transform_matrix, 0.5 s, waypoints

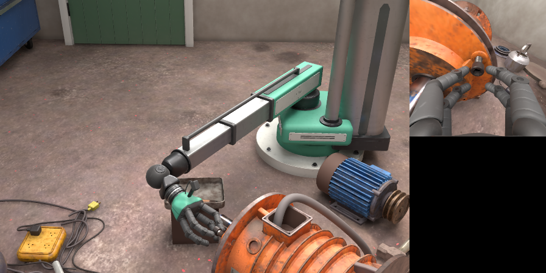R 396 895 265, -69 65 -31, 59 76 28, 29, tips 19 -22 146, 18 23 146, -18 22 146, -18 -22 146. Camera 349 1907 1184, 6 -86 -51, -100 -6 -1
matrix: -0.418 0.589 -0.692 0.396 -0.008 0.759 0.651 0.895 0.909 0.277 -0.313 0.265; gripper: 0.029; thumb: 0.019 -0.022 0.146; index: 0.018 0.023 0.146; middle: -0.018 0.022 0.146; ring: -0.018 -0.022 0.146

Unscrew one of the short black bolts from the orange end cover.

matrix: -0.040 0.721 -0.692 0.389 0.403 0.646 0.649 0.888 0.914 -0.253 -0.316 0.265; index: 0.018 0.023 0.147
